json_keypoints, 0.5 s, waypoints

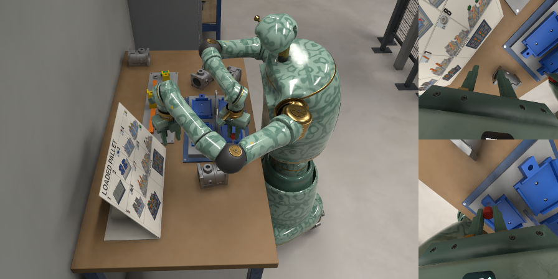R 304 143 98, -1 0 -100, 87 -48 -1, 20. L 540 251 192, 0 -1 -100, -87 -49 0, 42. Base. Camera 420 1139 1104, -1 -70 -72, -100 2 0
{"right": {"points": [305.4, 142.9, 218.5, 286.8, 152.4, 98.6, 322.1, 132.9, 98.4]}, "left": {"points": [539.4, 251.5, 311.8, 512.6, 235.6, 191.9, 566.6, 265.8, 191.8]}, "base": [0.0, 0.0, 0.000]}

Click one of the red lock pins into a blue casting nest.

{"right": {"points": [305.3, 142.8, 209.9, 295.4, 147.5, 90.0, 313.1, 137.7, 89.9]}, "left": {"points": [539.3, 251.4, 311.9, 512.6, 235.5, 192.0, 566.5, 265.7, 191.9]}, "base": [0.0, 0.1, 0.001]}
